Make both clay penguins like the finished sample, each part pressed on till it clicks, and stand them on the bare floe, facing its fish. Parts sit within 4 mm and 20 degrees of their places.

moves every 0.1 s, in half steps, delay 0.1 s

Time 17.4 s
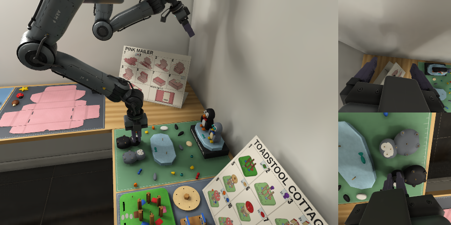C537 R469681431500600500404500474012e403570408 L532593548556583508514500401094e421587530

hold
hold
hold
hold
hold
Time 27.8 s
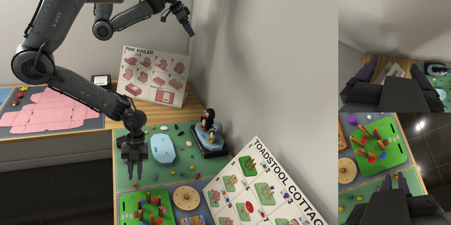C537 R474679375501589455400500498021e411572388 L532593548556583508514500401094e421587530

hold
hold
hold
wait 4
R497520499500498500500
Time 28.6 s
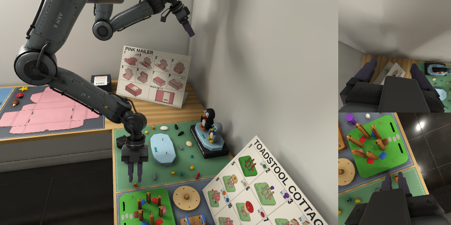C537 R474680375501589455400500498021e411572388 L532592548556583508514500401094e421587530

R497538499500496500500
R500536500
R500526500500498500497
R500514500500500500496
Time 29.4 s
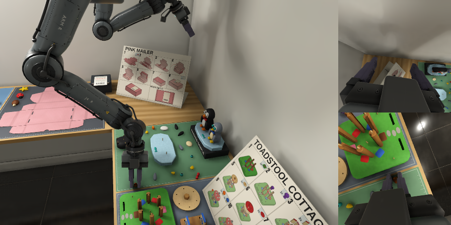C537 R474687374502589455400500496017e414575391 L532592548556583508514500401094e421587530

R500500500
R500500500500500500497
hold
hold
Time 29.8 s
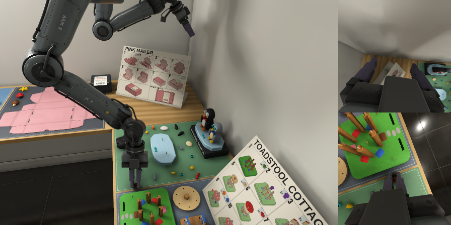C537 R474687374502589455400500496013e414575391 L532592548556583508514500401094e421587530

R500500500504500500500
R503500505521500501500e474490521
R504498509538500502500e463488557
R504498509547500500500e477498582
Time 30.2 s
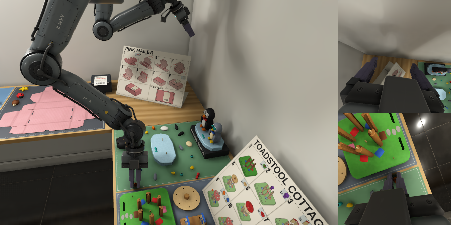C537 R475688375501594465400499496013e409573397 L532592548556583508514500401094e421587530

R502502508548500499500e504512573
R501506511547500500500e530524550
R498506505529498502500
R499506498
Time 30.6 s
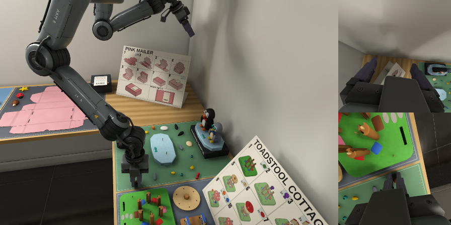C537 R475688377500600498400500497013e413577408 L532592548556583508514500401094e421587530

R498508492
R502506490
R502506490500500500496
R502506490500500500510
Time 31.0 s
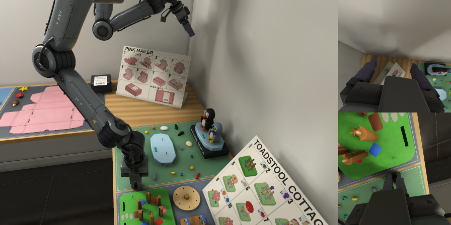C537 R475689376500600500400500496013e414578407 L532592548556583508514500401094e421587530

R501504493
hold
hold
hold
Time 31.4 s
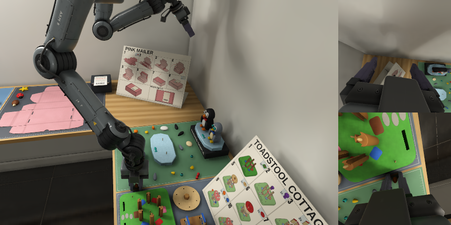C537 R475690374500600500400500496023e415578406 L532592548556583508514500401094e421587530

R499498512
R499498522
R499498522
R501498513
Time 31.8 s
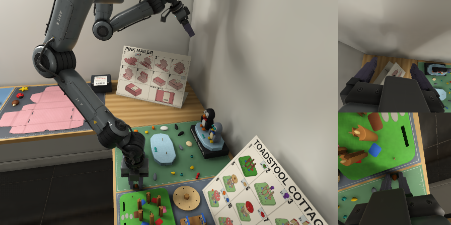C537 R475690377500600500400500496023e413577408 L532592548556583508514500401094e421587530

R500500504
hold
hold
hold
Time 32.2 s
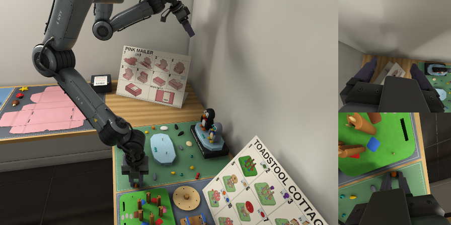C537 R475689379500600500400500496023e413577408 L532592548556583508514500401094e421587530

hold
R499500498500486500500
R498500496500470500500
R497498495500468500500
R496500497500476500500
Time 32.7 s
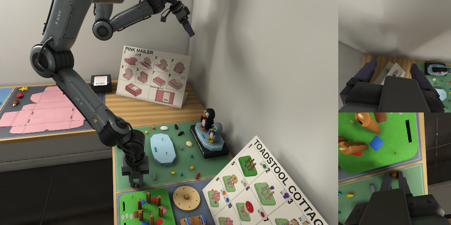C537 R475689378500600500401500485023e412577406 L532592548556583508514500401094e421587530

R498502501502486499500
hold
hold
hold
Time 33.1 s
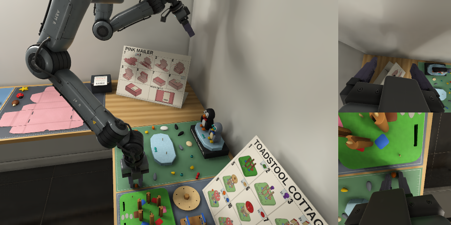C537 R474690378500600500404500473023e412576403 L532592548556583508514500401094e421587530

R500502500500500500477
hold
hold
hold
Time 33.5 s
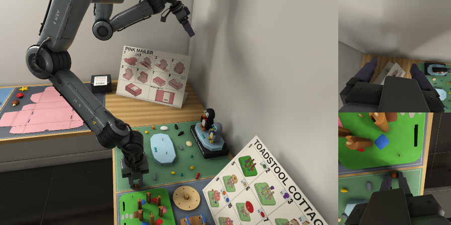C537 R474690378500600500404500473023e412576403 L532592548556583508514500401094e421587530

hold
hold
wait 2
R500486500
R501468502500498500500
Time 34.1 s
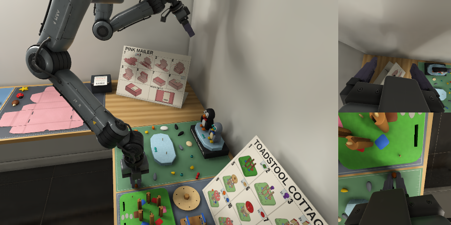C537 R474690378500600500404500473012e412576403 L532592548556583508514500401094e421587530

R496444515500488500500
R493428532500474500500
R487444566500448500500e449458475
R483470596500424500500
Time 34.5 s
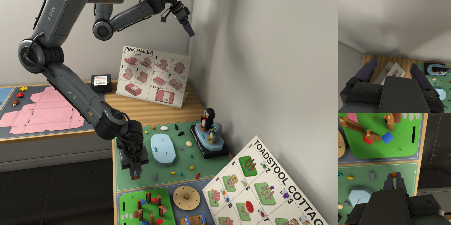C537 R473678381500600500407500464012e405572405 L532592548556583508514500401094e421587530

R479490610500414500500
R478498612500412500500
R478500612500412500500
R477500610501412502500
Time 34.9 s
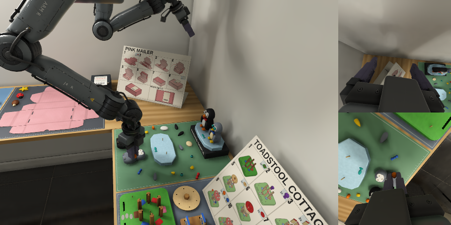C537 R468674407500600499453500412012e402563383 L532592548556583508514500401094e421587530

R477502606501416502500
R479502596503424501500
R484502574503442501500
R488504550500462500500
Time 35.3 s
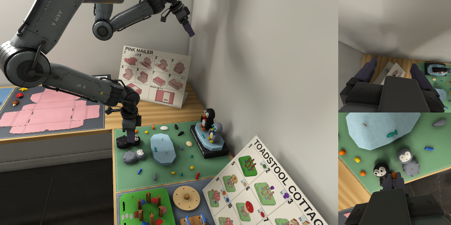C537 R464675428500600500512500401012e416568373 L532592548556583508514500401094e421587531

R494504529500478500500
R498504514501490502500
R498504505501496502500
hold
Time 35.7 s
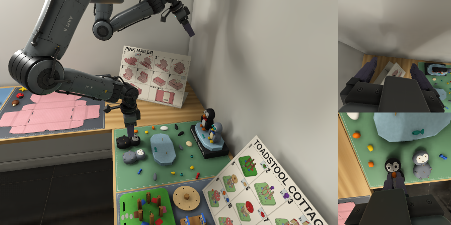C537 R462676434500600500527500404012e419570373 L532592548556583508514500401094e421587530

hold
hold
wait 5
R501512502
R501524502500502500500
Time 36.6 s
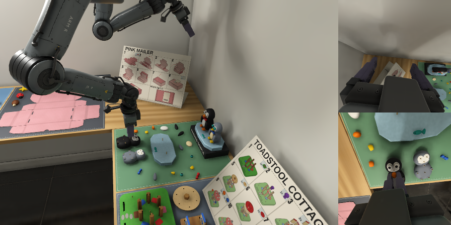C537 R462676434500600500527500404012e419571374 L532592548556583508514500401094e421587530

R501520502
R501510502
R499508498
R500508500
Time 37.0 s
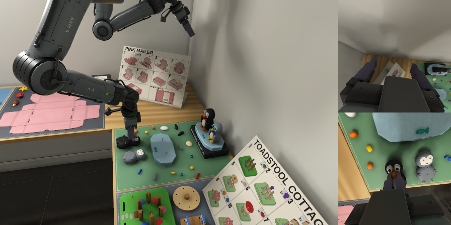C537 R463680434500600500526500403012e420572376 L532592548556583508514500401094e421587530

R500508500
R500508500
hold
hold
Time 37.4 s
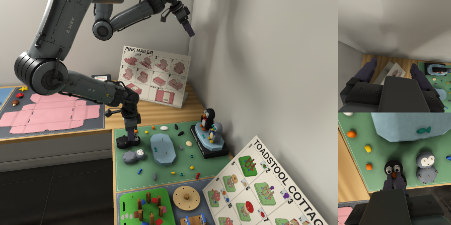C537 R462681434500600500526500403012e420572376 L532592548556583508514500401094e421587530

R500504500
R500506500
R500508500
R500512500
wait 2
R500506500
R500502500500500500510
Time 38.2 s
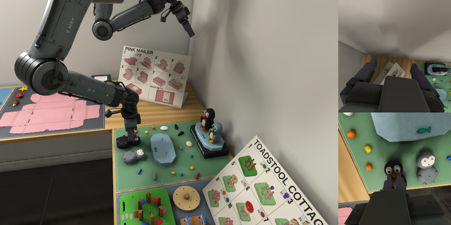C537 R462682434500600500526500403012e420572376 L532593548556583508514500401094e421587530

R500500500500500500505
hold
hold
hold
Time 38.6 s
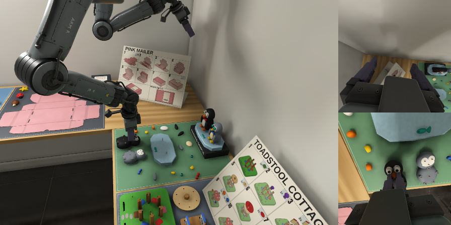C537 R462682434500600500526500403020e420572376 L532592548556583508514500401094e421587530

hold
R500498500
R500486500e504496489
R502472499500498500500
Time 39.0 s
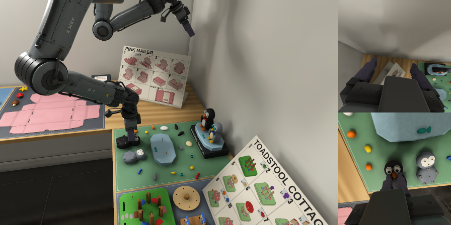C537 R462681434500600500526500403017e420572375 L532592548556583508514500401094e421587530

R518454487500494500500
R537442476500486500503
R571458458500474500500
R597482443500466500500
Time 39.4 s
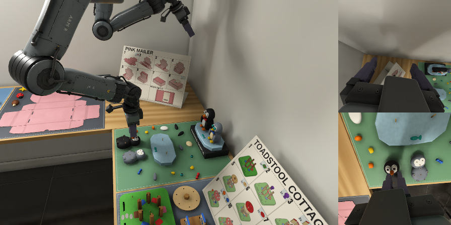C537 R469671431500600500534500406017e420569370 L532592548556583508514500401094e421587530

R605496437500464500500
R605500437500462500500
R607500436500462500500
R607500436500462500500
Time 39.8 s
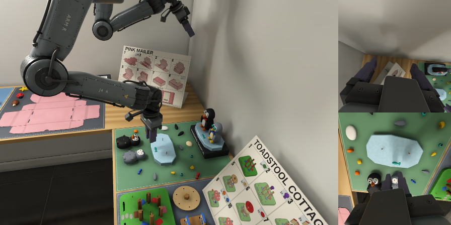C537 R492670417501600500559500419020e426575377 L532592548556583508514500401094e421587530

R605500437498462501500
R605500437498462501500
R607498436500462500500
R604502438501462502500
